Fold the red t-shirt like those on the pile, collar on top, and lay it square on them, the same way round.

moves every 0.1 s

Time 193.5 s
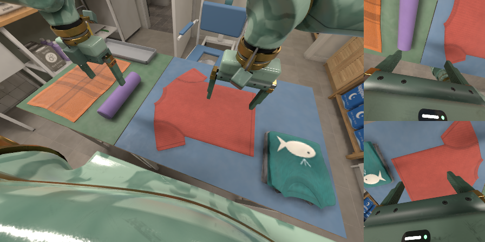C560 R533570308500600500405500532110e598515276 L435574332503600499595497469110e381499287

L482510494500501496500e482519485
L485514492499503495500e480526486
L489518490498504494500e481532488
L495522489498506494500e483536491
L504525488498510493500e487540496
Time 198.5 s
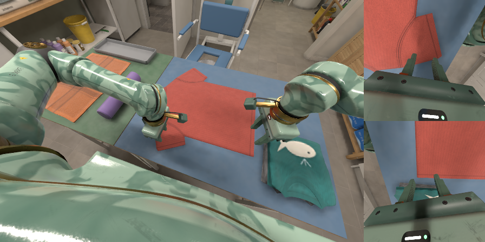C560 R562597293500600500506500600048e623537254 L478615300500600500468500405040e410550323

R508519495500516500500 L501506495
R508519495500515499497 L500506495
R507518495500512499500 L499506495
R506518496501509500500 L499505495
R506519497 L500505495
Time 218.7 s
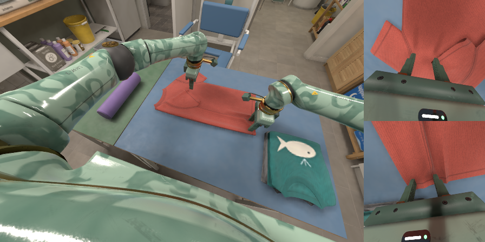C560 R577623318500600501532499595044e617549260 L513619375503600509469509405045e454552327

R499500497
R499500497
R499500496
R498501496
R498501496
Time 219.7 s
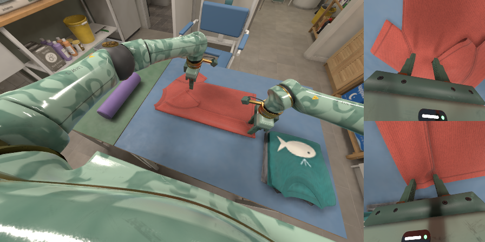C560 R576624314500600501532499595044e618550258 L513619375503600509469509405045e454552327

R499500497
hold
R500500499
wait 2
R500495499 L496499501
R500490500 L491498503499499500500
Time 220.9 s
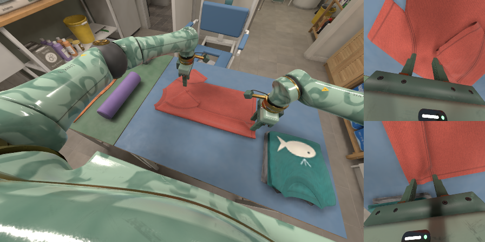C560 R575617316500600500531500595041e618546259 L504617379502600506473506404042e449552328

R496496514500497500500 L480497507498497500500e490495502
R493497521500496500500 L480497507498498500500
R491497527500496500500 L480497506498498501497
R490497533501497500500 L481497506498498501500
R489498535501497500497 L482497507499498500500
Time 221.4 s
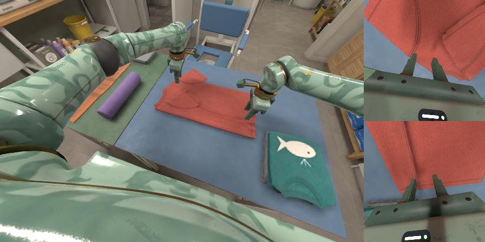C560 R572616328500600499525501597041e610545269 L494616382501600502476502403039e444550329

R489498536501497500500 L483497506499498500500
R489498535501497500500 L485498504498498500500
R490499532 L487498504
R492499527501498500500 L490498503499499501500
R495499516 L494498502
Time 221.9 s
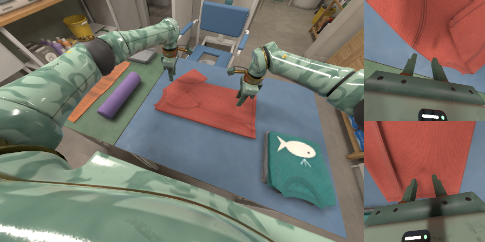C560 R566615346500600500520500598038e595546280 L486615385500600500480500402039e441550329

L499499500
hold
hold
hold
B502500499
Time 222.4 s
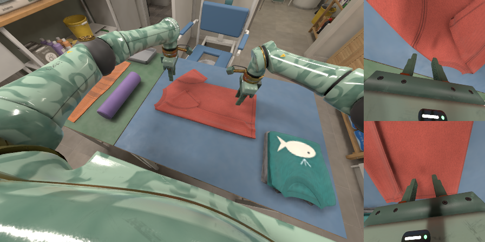C560 R566615347500600500520500598038e593546281 L486615385500600500479500402039e441550329

B505499497
B508499494
B511499491
B514498489
B516498488
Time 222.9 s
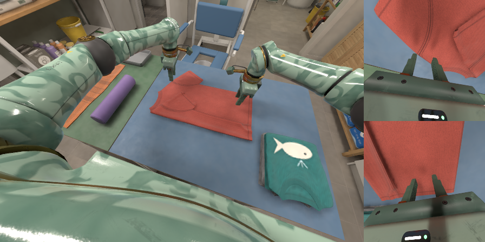C560 R566615347500600500520500598038e593546281 L486615385500600500479500402039e441550328

B518498487
B518498487
B519497486
B519497486
B518498487
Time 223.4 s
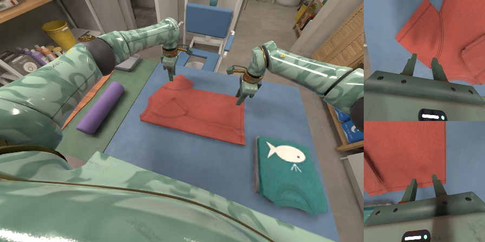C560 R565615347500600500520500598038e592546281 L486615385500600500479500402039e440550328

B516498488
B514498489
B511498491
B509499494
B506500496
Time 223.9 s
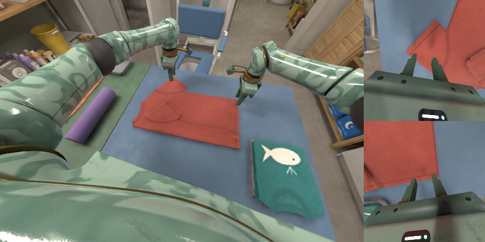C560 R565615347500600500520500598038e593546281 L486615385500600500479500402039e441550329

hold
hold
hold
hold
hold
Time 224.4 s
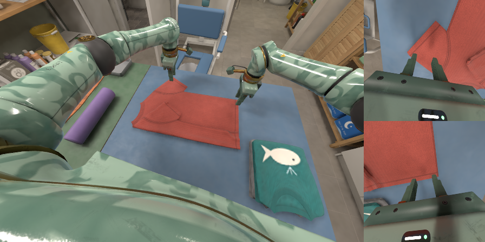C560 R566615347500600500520500598038e593546281 L486615385500600500479500402039e441550329

R500503501 L500503501
R501506502 L500507502
R502509503 L500510504
R502511504 L500511505
R501512504 L500512504
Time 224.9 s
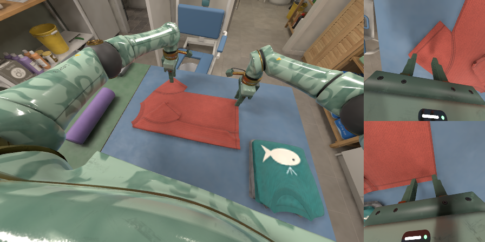C560 R566620349500600500520500598038e591548282 L486620387500600499480499402039e445552329

R501511504 L500513504
R501509504 L500511504
R501508503 L500508503
R501504502 L500504502
hold
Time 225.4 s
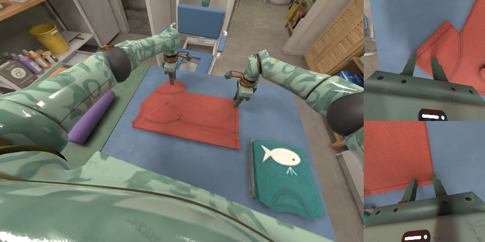C560 R567624351500600500520500598038e587551283 L486625389500600500479500402039e451554327

hold
hold
R500500499 L499500499
R500501499 L500501499
R500502499 L500502499
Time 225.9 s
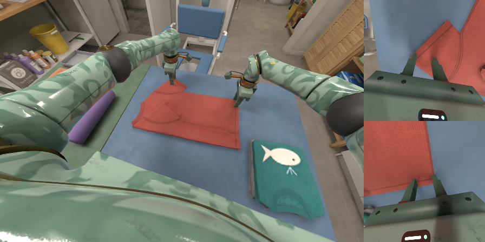C560 R567624351500600500520500598038e588551283 L486625389500600500479500402039e451555327

R500502500 L500503500
R500502500 L500503500
R499503499 L500503499
R499503499500500500497 L500503499
R500503499500500500490 L500503500
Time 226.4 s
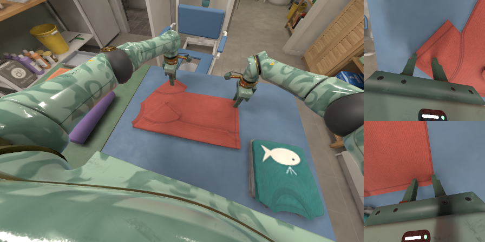C560 R567625351500600500520500598028e587552284 L486626389500600500479500402039e452555327

R500503500
R500503500500500500509
hold
hold
R500502499500500499497 L500503499500499500496
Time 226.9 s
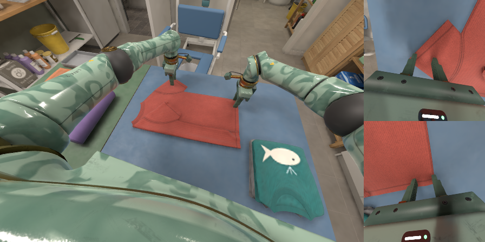C560 R567625351500600500520500598037e587552284 L486626389500600500480500402039e453555327

L500503498
R499503498500500500494 L499502497500500500493
R499503497 L499502497
R499503497500500500496 L499503497500500500496
R500503497 L499503497
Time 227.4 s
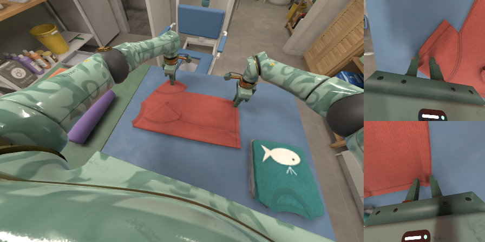C560 R567625350500600500520500598026e588552283 L486626388500600501480501402026e449556328

R500503497500500500496 L499503497499500500496
R500503496 L499503497
R500503497500500500496 L500503497500500500496
R499503497 L499503496
R499503497500500500497 L499503497500500500496
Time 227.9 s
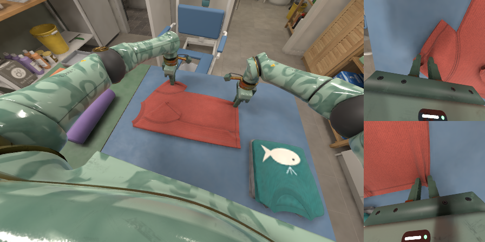C560 R566625349500600500520500598015e589552283 L486626387500600501480501402015e447556328

R499503496 L499503497
R500503497500500500496 L499503497499500501495
R500503497 L499503496
R500503497499500500495 L499503496500500500495
R500503495499500500495 L499503496500500500495
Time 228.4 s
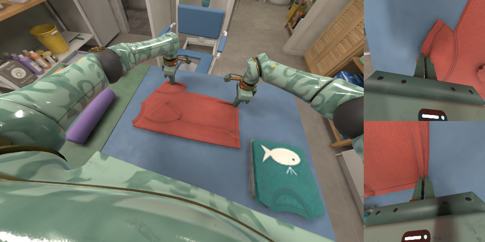C560 R566625347500600500520500598004e591551282 L486626386500600501480501402005e444556328

L499503497
hold
R500503498 L499503498
R500503498500500500500 L499503498499500500490
hold
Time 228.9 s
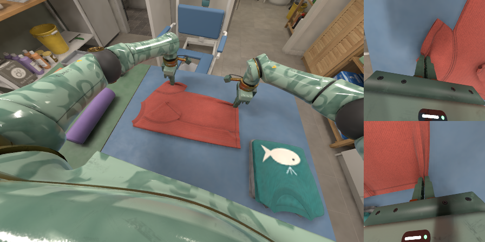C560 R566625347500600500520500598004e592551281 L485626385500600500480500402004e443556328

hold
R500502499 L499501498
R500501499 L499498497
R500500498500500500500 L499495496500500500500
R500498498 L498492496
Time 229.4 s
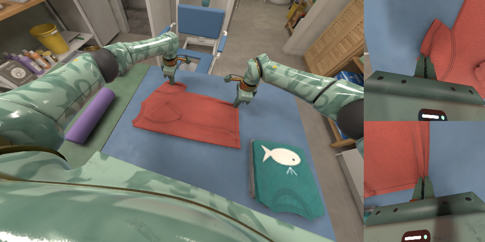C560 R566625346500600500520500598004e592551281 L485625384500600500480500402004e441555328

R500497498 L498490495
R500497498501500500500 L499490494
R501496498 L498490494501500500500
R500495498 L498489493
R499495498501500500500 L498487491501500500500
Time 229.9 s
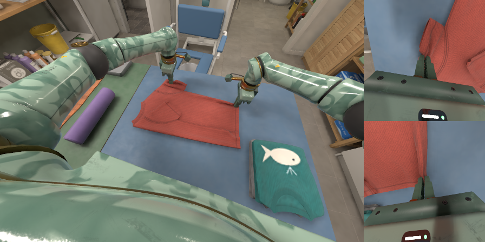C560 R566623346500600501520499598004e594550280 L484620381500600502480502402004e435553328

R499496498502500499500 L498487490502500500500
R500495497503500499500 L498486488502500499500
R500495496 L497485486502500499500
R499494496502500500500 L496484485502500500500
R499494496503500500500 L496484484502500500500
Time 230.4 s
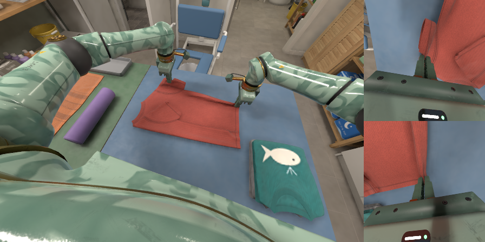C560 R566620344501600506520494598004e597549278 L483611374501600506480506402004e425549328

R499494495504500499500 L497484483502500499500
R499493495504500499500 L497483482503500499500
R499492494504500499500 L496482482503500499500
R498492493505500499500 L496481482503500499500
R499493493505500499500 L496482481503500500500
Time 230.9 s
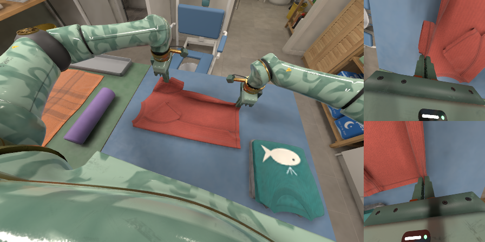C560 R565616341503599515520485597004e603547275 L481602364503599513480513403004e415544326

R498493492505500499500 L496484481504500500500
R498494492505500499500 L496490482504500499500
R498495492505500499500 L497496482504500499500
R498495492505500499500 L497500483504500499500
R499496491506500499500 L497503484504500499500
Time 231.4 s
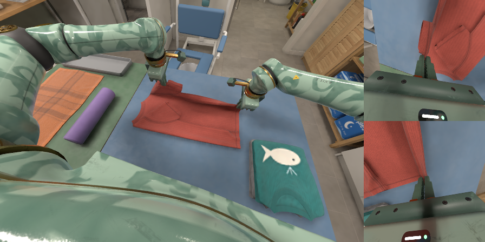C560 R564613337505597524520475595004e608545271 L479599354504598521480521404004e408542323

R498498492506500499500 L497506485504500499500
R499500493505500499500 L497509485504500499500
R499502494504500499500 L497513485504500499500
R499503495505500499500 L496515485504500499500
R499505496505500499500 L497516485504500499500
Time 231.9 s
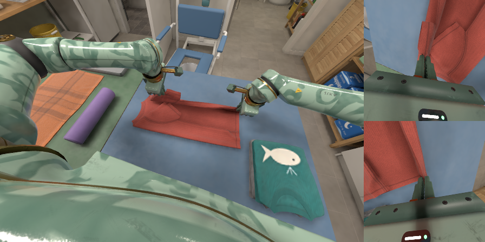C560 R564614334507594534519465592004e612546267 L477605346506596528481529406004e403545320

R499506496504500499500 L498517486504500499500
R499506497504500499500 L497518487503500500500
R500505499505500499500 L497517487503500500500
R500506499505500499500 L498515487504500499500
R500507499505500499500 L498515487504500499500
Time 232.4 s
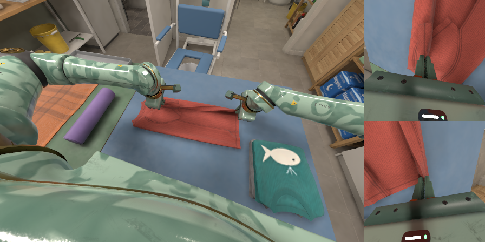C560 R564618333509590542519457588004e613549265 L476614339507594535481535408004e401551318

R500506500504500499500 L497514489504500499500e498506497
R499505500504500499500 L498512492503500499500
R499505500503500499500 L498509493502500500500
R500505500502500500500 L498508493502500500500
R501504500502500500500 L499506494
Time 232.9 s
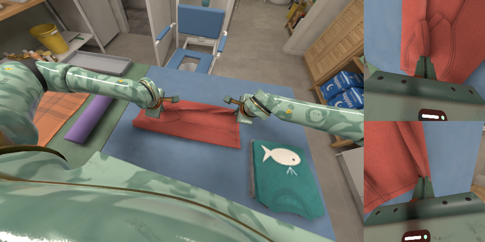C560 R563621333510588547518452586004e613552264 L475620335508592539481540410004e400554316

R501503500 L499505496502500499500
R500503500501500499500 L499504497
R500503501501500499500 L499503497501500500500
R500501500501500500500
hold
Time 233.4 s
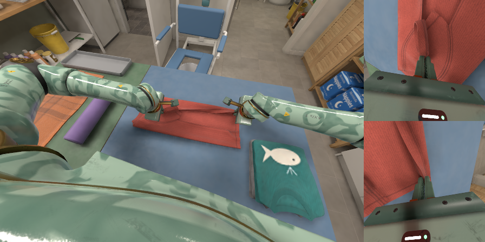C560 R564622333510587549518450585004e613553264 L474622334508591541482542411004e399556315

hold
R500500500 L500500500
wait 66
R500500499 L500499498
R499499498 L499499496501500500500
R499499497 L499499494
R500499497 L499498493
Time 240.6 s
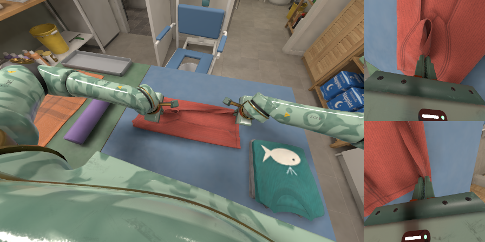C560 R563622333510587549518450585004e613553264 L474622332508591541482542411004e399556315

R500499497 L499498493
R499498497 L499499494
L499499494
R500499498 L499499495
hold
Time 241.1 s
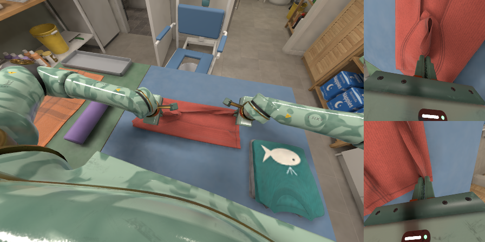C560 R563621332510587549518450585004e613553263 L474621329508591541481542411004e399556315

L500499499
hold
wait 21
R499499498497499500508 L500499499497500500510
R499499496494499501516 L500499498494500501516
R499498496493500502500 L499500497493500501500
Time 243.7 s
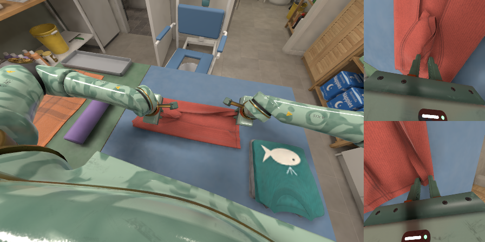C560 R563621331509589545517454587020e613552264 L474621329508593537481538409020e399555315

R499498497492500502508 L500500497493500501508
R499498497492500501500 L500499497492500502500
R499498496492500501508 L500499497492500502508
R499498495492500502500 L500499497492500501500
R499498496492500502508 L500499497493500501508
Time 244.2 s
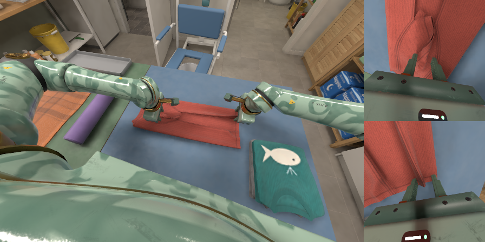C560 R563621329507594532519467593036e612550266 L474621327505597525481525405036e400553316

R499498496492500502500 L500498497493500502500
R499498496492500501500 L500498497493500502500
R499498498495500501500 L500499498495500501500
R499499499
hold
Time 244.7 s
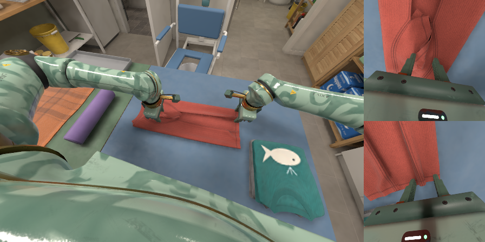C560 R562620328504598521519479596044e611548268 L474620326503599514480514403044e401552317

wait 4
R500500499
hold
hold
hold
R500500500495500501500 L500500504496500501500
R500501500490500502500 L500501508492500502500
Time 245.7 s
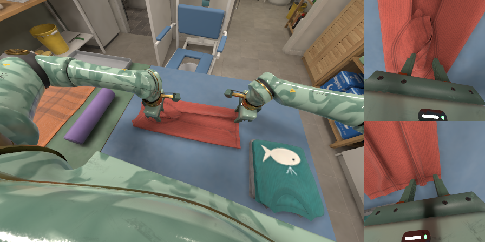C560 R562620328503599516520484597044e610548268 L474621328502600510480510403044e401552318

R499501500488500502500 L500501508490500502500
R498500499487500502500 L499501506490500502500
R498499498487500502500 L499500503490500502500
R499499498488500503500 L500500501490500502500
R499500497488500503500 L500500500490500502500
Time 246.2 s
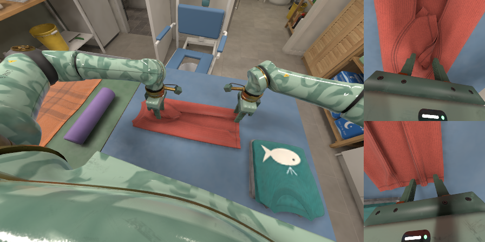C560 R561621327498600492520508598044e604547274 L474621330498600490480490403044e405551320

R499500497489501502500 L499500499490500502500
R499500497493501501500 L499500497
R499500496497500501500 L499501496498500501500
R499500494 L500501493499500501500
R499500493499500500500 L500500490499500500500
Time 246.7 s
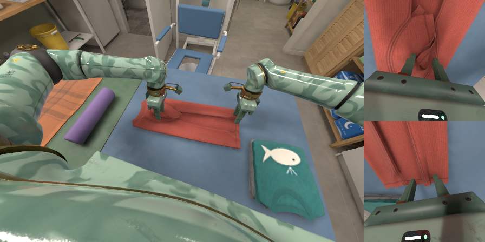C560 R561621325496598482520518596044e601547276 L473622328496598482480482404044e407551321

R499500493 L500500488499500500500
R498500492499500500500 L499500488499500500500
R498500492498500500500 L500500488499500500500
R498500492 L500500489499500500500
R498500493 L499500489499500500500
